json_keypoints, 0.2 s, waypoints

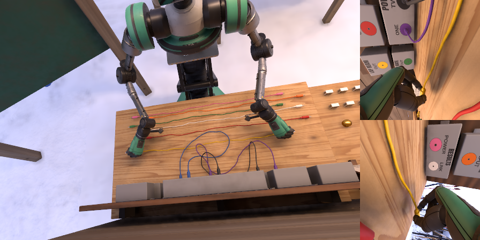R 506 -411 38, 1 -79 -61, 100 1 0, 2, tips 15 34 124, 16 59 125, 6 44 69, -10 40 61, -21 40 55. L 503 419 35, 1 78 -63, -100 0 -1, 1, tips 14 -36 124, 16 -59 126, 6 -44 69, -10 -41 60, -21 -40 55. Base. Camera 750 26 1021, -37 -14 -92, 8 98 -18
{"right": {"points": [504.6, -315.3, 110.8, 494.7, -410.7, 37.8, 516.7, -410.4, 37.7], "thumb": [15.2, 34.3, 124.0], "index": [15.9, 58.7, 125.5], "middle": [6.3, 43.9, 68.9], "ring": [-9.7, 40.3, 61.1], "little": [-20.9, 39.8, 55.4]}, "left": {"points": [501.7, 325.5, 110.8, 492.3, 418.8, 35.3, 513.4, 418.8, 35.6], "thumb": [14.4, -35.7, 124.3], "index": [15.5, -59.4, 126.0], "middle": [6.4, -44.0, 68.5], "ring": [-9.6, -40.6, 60.4], "little": [-21.1, -40.0, 55.0]}, "base": [0.0, 0.0, 0.000]}

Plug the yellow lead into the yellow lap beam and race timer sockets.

{"right": {"points": [505.3, -309.5, 128.4, 496.3, -404.9, 55.5, 516.3, -404.6, 55.4], "thumb": [16.1, 42.0, 121.7], "index": [17.1, 50.8, 123.0], "middle": [6.3, 43.8, 66.8], "ring": [-9.7, 40.3, 58.8], "little": [-20.9, 39.3, 54.7]}, "left": {"points": [501.9, 318.7, 128.5, 492.9, 412.1, 53.0, 512.9, 412.1, 53.2], "thumb": [15.5, -43.9, 122.2], "index": [16.6, -49.9, 123.5], "middle": [6.4, -44.0, 66.3], "ring": [-9.6, -41.6, 57.4], "little": [-21.1, -40.0, 52.9]}, "base": [0.1, 0.0, 0.000]}
